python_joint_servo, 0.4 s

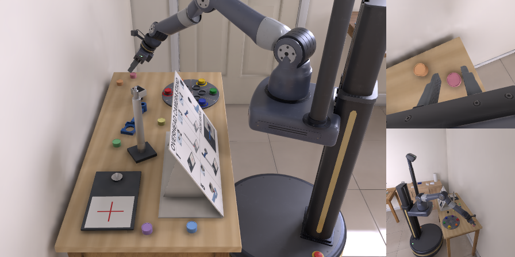R joints 17 79 43 38 31 121, 784 -152 53, 58 15 -80, 23 -97 -1, 40. Torso joints 518. Base. Camera -48 1255 898, 28 -75 -60, -94 -35 0
arm.servo_j([0.302, 1.370, 0.757, 0.659, 0.539, 2.116])
arm.gripper.move(0.040)
torso.move(0.518)
base.move(0.000, 0.000, 0.000)

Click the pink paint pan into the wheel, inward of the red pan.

arm.servo_j([0.302, 1.408, 0.737, 0.677, 0.525, 2.096])
arm.gripper.move(0.052)
